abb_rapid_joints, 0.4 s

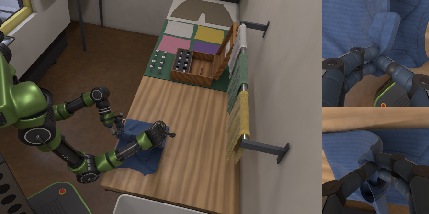R joints 21 15 106 44 -85 134, 601 -303 975, 21 16 -96, -77 -58 -27, 0, tips 0 -6 145, 12 9 147, -12 10 147. L joints -35 13 110 40 -102 82, 472 -136 974, 40 -28 -88, -73 -67 -12, 0, tips 0 9 144, 12 -4 146, -12 -5 146. Torso joints 638. Base. Camera -41 -929 2128, 50 50 -71, 76 -64 9
T_ROB_R: MoveAbsJ [20.7,14.9,106.5,44.3,-85.2,133.5], vmax, fine, tool0;
T_ROB_R: g_MoveTo 0.0;
T_ROB_R: Set_thumb [0.0,-6.4,145.2];
T_ROB_R: Set_index [11.5,9.2,146.6];
T_ROB_R: Set_middle [-11.5,9.8,146.7];
T_ROB_L: MoveAbsJ [-34.9,13.3,109.9,39.7,-102.2,81.9], vmax, fine, tool0;
T_ROB_L: g_MoveTo 0.0;
T_ROB_L: Set_thumb [0.0,8.9,144.3];
T_ROB_L: Set_index [11.5,-4.3,146.0];
T_ROB_L: Set_middle [-11.5,-4.7,145.8];
Set_torso [637.5];
Set_base [0.0,0.0,0.0];

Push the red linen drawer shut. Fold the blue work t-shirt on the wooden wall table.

T_ROB_R: MoveAbsJ [24.8,9.9,106.1,47.7,-83.5,127.2], vmax, fine, tool0;
T_ROB_R: Set_thumb [0.0,18.3,130.0];
T_ROB_R: Set_index [11.5,-11.6,136.2];
T_ROB_R: Set_middle [-11.5,-10.9,136.5];
T_ROB_L: MoveAbsJ [-40.7,14.2,104.2,34.6,-102.0,84.4], vmax, fine, tool0;
T_ROB_L: Set_thumb [0.0,-14.4,131.1];
T_ROB_L: Set_index [11.5,14.1,136.0];
T_ROB_L: Set_middle [-11.5,12.9,135.8];
